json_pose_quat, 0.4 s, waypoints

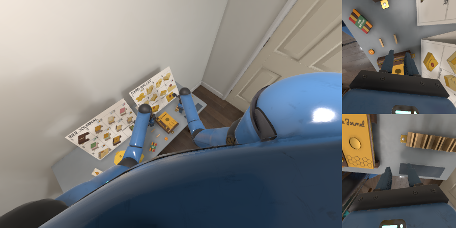R 501 -286 116, 0 -1 -100, 66 -75 1, 42. L 466 -8 140, 4 -2 -100, 100 -2 4, 30. Base. Camera 90 -24 951, 43 -17 -89, -37 -93 0
{"right": {"position": [0.501, -0.286, 0.116], "rotation": [0.003, 0.937, 0.350, 0.000], "gripper": 0.042}, "left": {"position": [0.466, -0.008, 0.140], "rotation": [0.019, 0.715, 0.699, 0.006], "gripper": 0.030}, "base": [0.000, 0.000, 0.000]}

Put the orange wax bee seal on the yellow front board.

{"right": {"position": [0.423, -0.220, 0.118], "rotation": [0.001, 0.861, 0.508, -0.002]}, "left": {"position": [0.455, 0.011, 0.152], "rotation": [0.022, 0.500, 0.866, -0.001]}}
